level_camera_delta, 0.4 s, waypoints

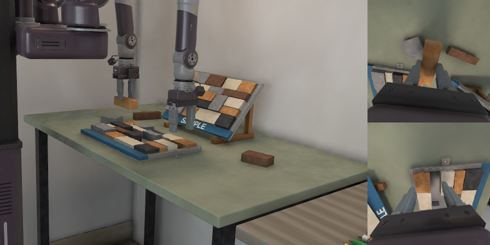R 10 333 1433, 0 100 0, -71 -1 -71, 65. L -218 304 1798, 0 100 1, 78 -1 63, 38. Base. Camera 413, 1 22 98, 100 -5 0

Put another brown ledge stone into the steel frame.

R645502448500487500501 L542499356499501500489 B500500500
